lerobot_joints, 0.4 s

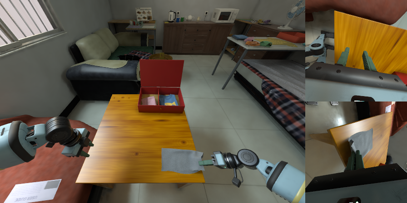R joints 35 61 -39 99 107 -48 -3, 373 -268 599, 8 74 -67, -2 67 74, 2. L joints 88 69 -80 118 71 -73 -40, 410 326 693, 0 -8 -100, 100 -1 0, 41. Torso joints 331. Base. Head 0 45. Camera 220 0 1234, 71 0 -71, 0 -100 0
{"right_j1.pos": 34.9, "right_j2.pos": 60.7, "right_j3.pos": -38.9, "right_j4.pos": 99.0, "right_j5.pos": 106.9, "right_j6.pos": -47.7, "right_j7.pos": -3.0, "right_grip.pos": 2, "left_j1.pos": 87.6, "left_j2.pos": 69.0, "left_j3.pos": -80.1, "left_j4.pos": 118.1, "left_j5.pos": 71.1, "left_j6.pos": -72.7, "left_j7.pos": -40.4, "left_grip.pos": 37, "t1.pos": 331.2, "forward.pos": 0.0, "left.pos": 0.0, "turn_left.pos": 0.0, "pan.pos": 0.1, "tilt.pos": 45.1}

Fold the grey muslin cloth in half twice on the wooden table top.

{"right_j1.pos": 39.8, "right_j2.pos": 63.2, "right_j3.pos": -44.2, "right_j4.pos": 108.5, "right_j5.pos": 89.1, "right_j6.pos": -45.8, "right_j7.pos": 17.3, "right_grip.pos": 3, "left_j1.pos": 87.6, "left_j2.pos": 69.0, "left_j3.pos": -80.1, "left_j4.pos": 118.1, "left_j5.pos": 71.1, "left_j6.pos": -72.7, "left_j7.pos": -40.4, "left_grip.pos": 37, "t1.pos": 331.2, "forward.pos": 0.0, "left.pos": 0.0, "turn_left.pos": 0.0, "pan.pos": 0.2, "tilt.pos": 45.1}
